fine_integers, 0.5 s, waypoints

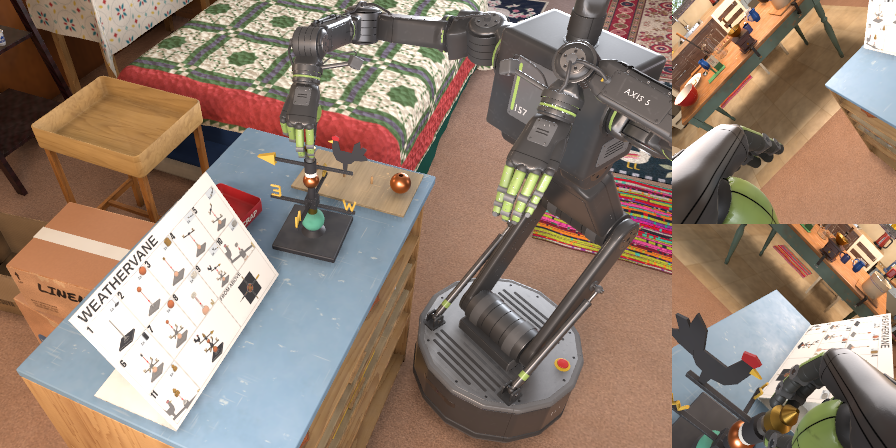R 506 -275 265, 1 2 -100, 74 68 2, 18, tips 15 31 124, 24 64 126, 7 64 125, -10 40 59, -21 40 54. L 383 179 389, 0 0 -100, -95 -31 0, 96, tips 15 12 123, 21 -106 124, 4 -106 125, -13 -107 122, -28 -104 102. Base. Camera 1077 639 1059, -42 -59 -69, -81 58 -1
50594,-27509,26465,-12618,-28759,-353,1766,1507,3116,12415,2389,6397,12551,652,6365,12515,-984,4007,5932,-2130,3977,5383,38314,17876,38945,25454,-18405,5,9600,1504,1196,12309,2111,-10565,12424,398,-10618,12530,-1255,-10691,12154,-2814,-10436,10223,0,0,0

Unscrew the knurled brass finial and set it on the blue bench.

50512,-27940,28866,-12661,-28743,-356,338,1607,4424,12040,2255,5710,12360,630,5730,12282,-983,4143,5666,-2123,4066,5225,38378,17822,38932,25457,-18410,17,9600,1502,1195,12310,2112,-10563,12425,398,-10616,12531,-1257,-10692,12153,-2815,-10435,10223,-9,-66,7
